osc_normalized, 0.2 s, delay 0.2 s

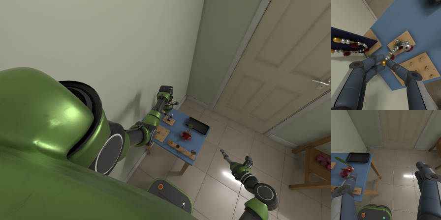R 465 -189 275, 76 11 -64, 14 -99 0, 126, tips 0 -75 146, 12 74 147, -12 74 147. L 591 348 154, 22 23 -95, -65 -69 -32, 1, tips 0 9 146, 12 -10 147, -12 -8 147. Base. Head 32 56. Camera 93 38 1024, 47 30 -83, 54 -84 0

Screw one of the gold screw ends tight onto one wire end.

[0.000, 0.000, 0.000, 0.000, 0.000, 0.000, -1.00, 0.000, 0.000, 0.000, 0.000, 0.000, 0.000, 0.000, 0.000, 0.000, 0.007, 0.014, -0.001, -0.007, 0.005, -0.675, 1.00, 0.000, 0.000, 0.000, 0.000, 0.000, 0.000, 0.000, 0.000, 0.000, 0.000, 0.000, 0.000, 0.000, 0.000]
